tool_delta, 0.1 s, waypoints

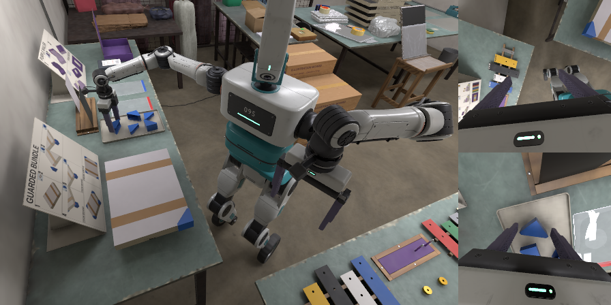R -530 861 1040, 0 100 0, -2 0 100, 89. L 210 534 359, 0 100 0, -76 0 64, 128. Base. Camera 904, 5 70 71, 100 -7 0

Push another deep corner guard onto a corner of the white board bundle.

R500500508500500501500 L500501500 B500500500
